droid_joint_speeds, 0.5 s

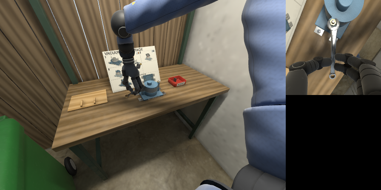R joints 131 23 -119 115 -68 36 -39, 632 -73 96, -12 -5 -99, -80 -58 13, 5, tips 0 -15 159, 15 12 161, -15 13 162. Torso joints 496. Base. Head -13 39. Camera 138 -23 473, 76 -17 -63, -22 -98 0

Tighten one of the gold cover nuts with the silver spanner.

[-0.06, -0.02, 0.03, -0.12, -0.04, 0.03, 0.34, 1.00, 0.000, 0.000, 0.000, 0.000, 0.000, 0.000, 0.000, 0.000, 0.000, 0.000, 0.000, 0.000, 0.000, 0.00, 0.00]
